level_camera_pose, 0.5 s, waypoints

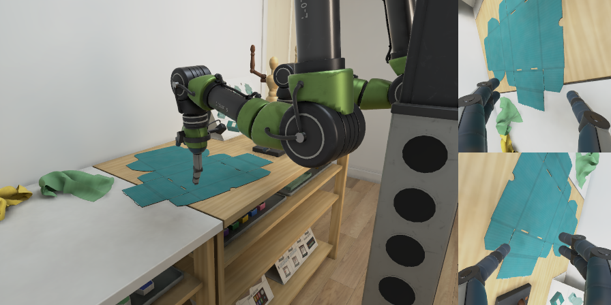R 91 303 1027, -64 75 18, -72 -67 18, 76, tips 0 -47 145, 12 46 146, -12 46 146. L -113 297 809, -23 78 59, 35 63 -69, 109, tips 0 62 149, 12 -64 149, -12 -64 149. Base. Camera 436, 0 32 95, 100 1 0
R523576507436575518428433518076t500500500i500500500m500500500 L472574452477578559535563431109t500500500i500500500m500500500 B500500500

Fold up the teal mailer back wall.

R516581521439576522427436524045t500519487i500484487m500484487 L458577465483580557532559426126t500511496i500492497m500492497
